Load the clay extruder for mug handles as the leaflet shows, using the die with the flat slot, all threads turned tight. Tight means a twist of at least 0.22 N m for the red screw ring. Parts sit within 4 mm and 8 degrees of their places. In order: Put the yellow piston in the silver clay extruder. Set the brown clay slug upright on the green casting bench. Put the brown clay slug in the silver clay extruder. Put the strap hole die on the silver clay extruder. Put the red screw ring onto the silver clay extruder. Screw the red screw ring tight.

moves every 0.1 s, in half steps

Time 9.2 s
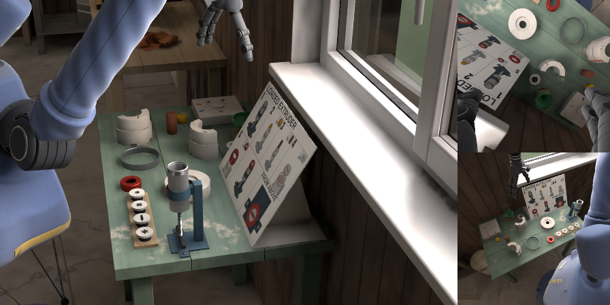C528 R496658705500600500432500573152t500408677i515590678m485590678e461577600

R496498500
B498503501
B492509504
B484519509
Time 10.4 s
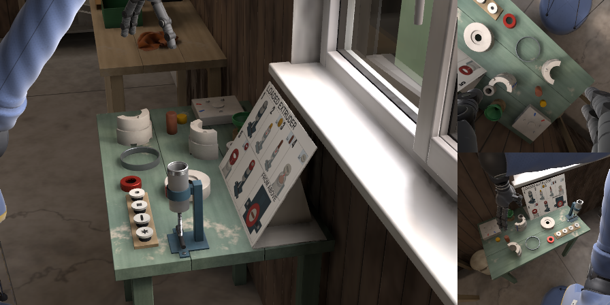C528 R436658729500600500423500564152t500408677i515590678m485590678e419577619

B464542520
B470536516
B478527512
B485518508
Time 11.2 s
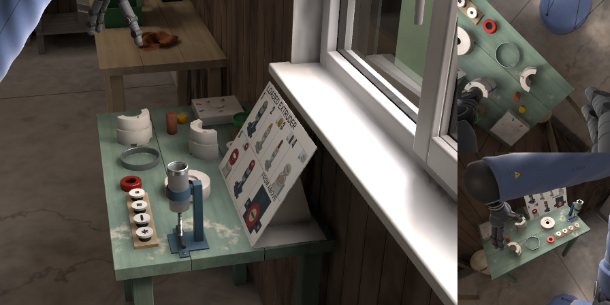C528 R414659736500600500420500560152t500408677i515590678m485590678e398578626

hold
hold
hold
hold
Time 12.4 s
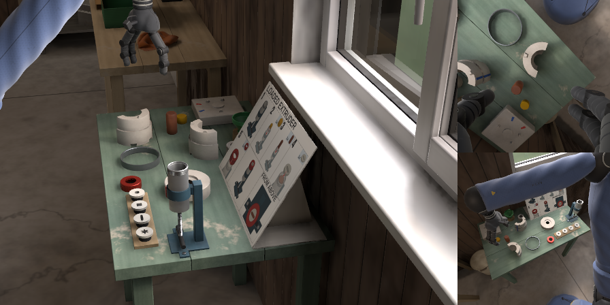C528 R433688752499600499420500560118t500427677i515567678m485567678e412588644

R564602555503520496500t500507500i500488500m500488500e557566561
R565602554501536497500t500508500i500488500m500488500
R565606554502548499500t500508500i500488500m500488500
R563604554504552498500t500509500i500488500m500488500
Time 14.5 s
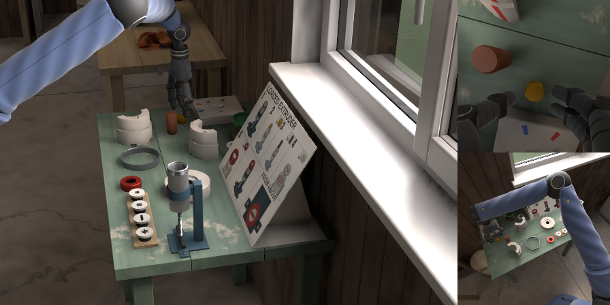C528 R457735773500600500460500592053t500461676i515537678m485537678e431617669

R498540496t500510498i500492499m500492499
R499534498502502499500t500502500i500499500m500499500
R497520499t500509498i500493499m500493499
Rt500498501i500501501m500501501
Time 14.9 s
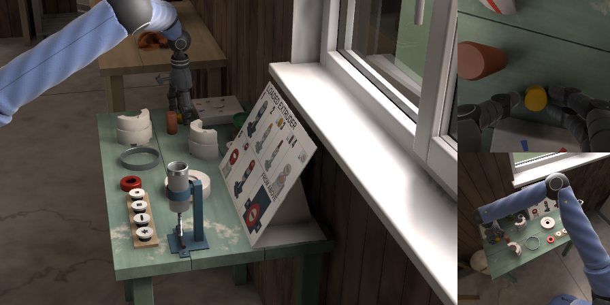C528 R458742773500600500461500592039t500469675i515531677m485531677e433621669

hold
Ri500503501m500503501
Rt500503501i500496500m500496500
Ri500495500m500495500
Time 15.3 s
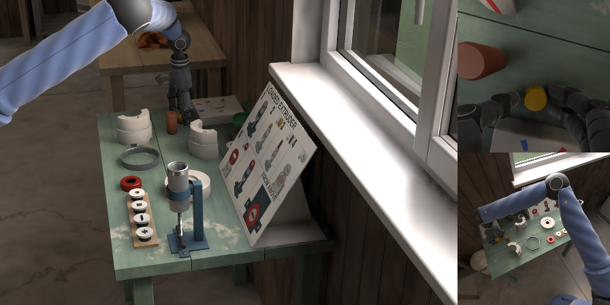C528 R457742773500600500461500592041t500468677i515531678m485531678e433621669

Rt500505500i500495500m500495500
Rt500506500i500495500m500495500
Rt500506500i500495500m500495500
Rt500505500i500495500m500495500
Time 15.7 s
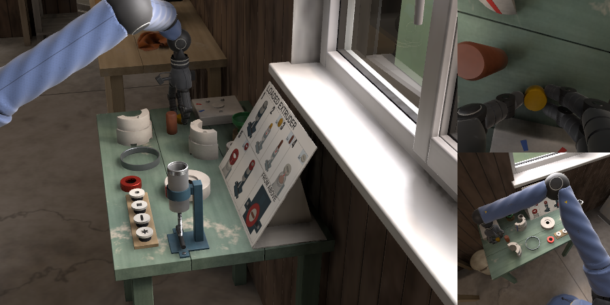C528 R457742773500600500461500592029t500474677i515526678m485526678e433621669

Rt500506500i500495500m500495500
Rt500501500i500499500m500499500
Rt500505498i500497499m500497499
Rt500508497i500494498m500494498
R497492499t500511496i500492497m500492497
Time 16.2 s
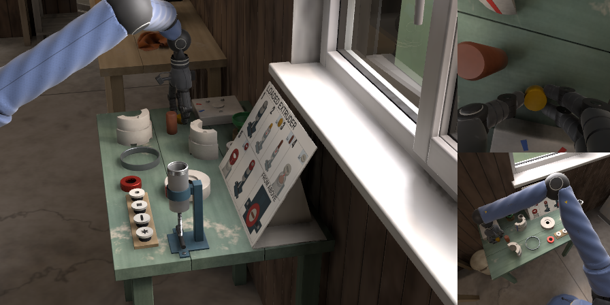C528 R458742773500600500461500592025t500476677i515524679m485524678e433621669

R497470499i500492497
R496442497t500511496i500491497m500492497
R497414481500498500500m500492498
R500398460500496500500
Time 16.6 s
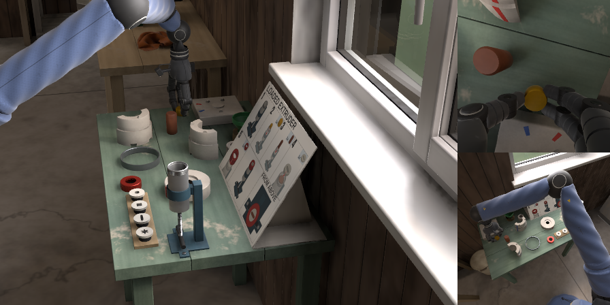C528 R457732771500600501460500592024t500476676i515523678m485523678e430615666

R503402431500494500500e488460437
R505416408497494499500e495468418
R505434390497492499500
R506448383498492501500
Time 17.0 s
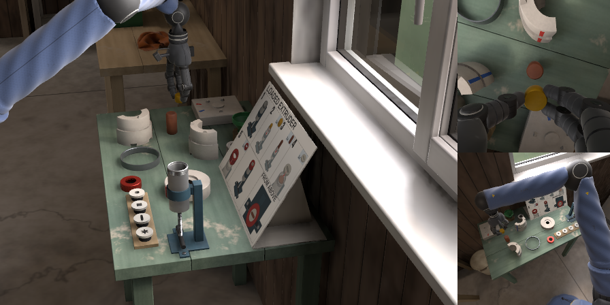C528 R459716757501600501457500590024t500476676i515523678m485523678e428607648

R507458376498490501500
R507464376498490501500
R507468371497490499500
R507470371497490499500e495514388
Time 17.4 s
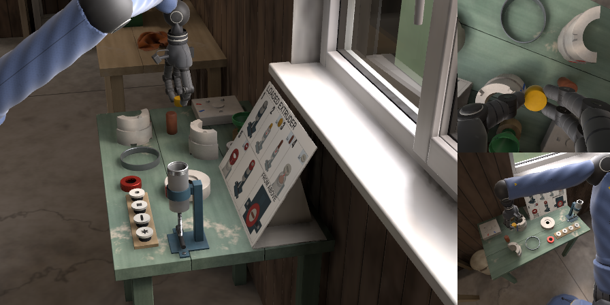C528 R460707728501600501449499586024t500476676i515523678m485523678e427606622

R505470372498488501500
R507472376496488502500
R507472380496490500500
R505474390497490499500e478508415
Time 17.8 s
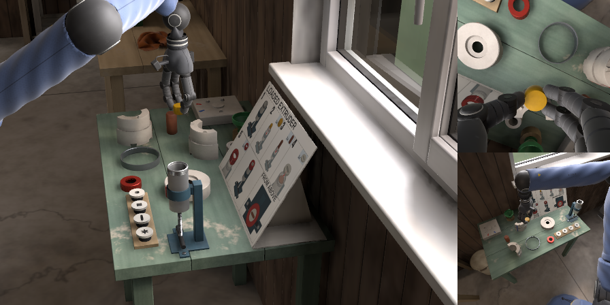C528 R462702702500600501443499582024t500476676i515523678m485523678e424610598

R505474394497490499500e465494421
R505474394497490499500e453482429
R505474394496490500500e448480432
R506474392497490499500e444478434
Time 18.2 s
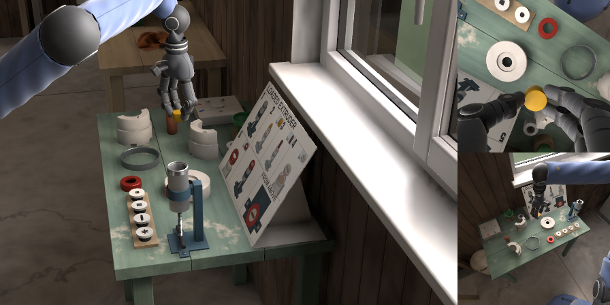C528 R463697680500600501436499577024t500477676i515523678m485523678e415608580

R505472390497492499500e427456443
R506472383497490499500e398426457
R507468376497490499500e385418466
R505466372497492499500e406450460
